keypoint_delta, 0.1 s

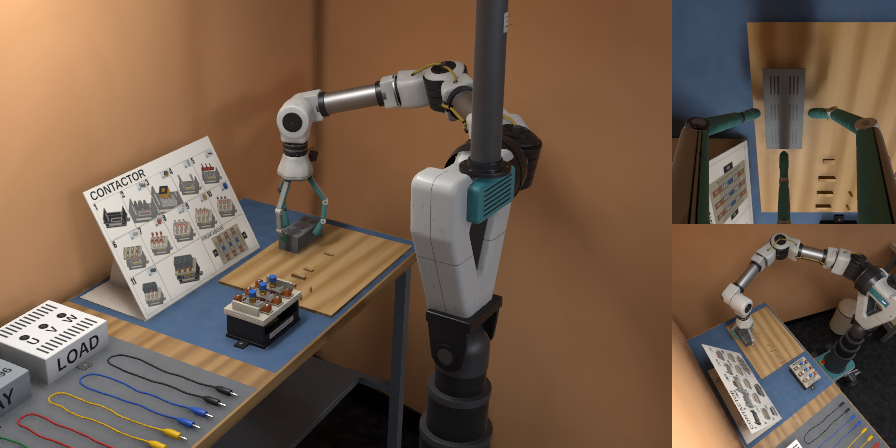R -80 1014 2142, 0 100 0, 50 0 -86, 84, tips 0 -48 200, 42 24 199, -42 24 199. Base. Camera 1886, 1 42 91, 100 -2 0

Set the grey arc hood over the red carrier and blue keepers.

R500503500498500503503500495t500500500i500500500m500500500 B500500500
